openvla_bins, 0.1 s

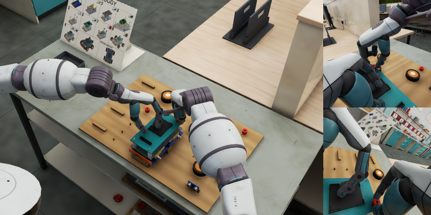R 63 36 1367, -2 64 77, -21 -76 62, 2, tips 16 41 152, 25 71 154, 9 55 79. L -43 67 1332, 27 89 38, -84 41 -35, 30, tips 21 -33 153, 34 -83 154, 9 -84 154. Base. Camera 1905, 0 -69 -72

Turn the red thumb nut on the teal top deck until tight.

128 128 128 128 136 137 0 128 128 128 128 128 128 128 128 128 128 128 128 128 128 128 75 128 128 128 128 128 128 128 128 128 128 128 128
